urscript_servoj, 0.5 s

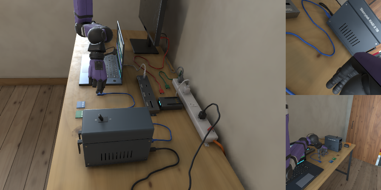R joints 64 -12 124 54 -70 -42, 54 -361 56, -13 -1 -99, 14 -99 -1, 41, tips 15 2 122, 22 58 122, 4 58 123, -8 26 69, -18 29 64. Torso joints 355. Base. Camera 53 -1050 595, 23 75 -63, 97 -19 12
servoj([1.1204, -0.2170, 2.1677, 0.9485, -1.2186, -0.7412])
rq_move(144)
set_thumb([0.015, 0.002, 0.122])
set_index([0.022, 0.058, 0.122])
set_middle([0.004, 0.058, 0.123])
set_ring([-0.008, 0.026, 0.069])
set_little([-0.018, 0.029, 0.064])
set_torso([0.355])
set_base([0.000, 0.000, 0.0000])

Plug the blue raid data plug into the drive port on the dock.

servoj([1.0838, -0.2152, 2.1712, 1.0350, -1.2455, -0.8429])
rq_move(142)
set_thumb([0.015, 0.001, 0.122])
set_little([-0.017, 0.029, 0.064])
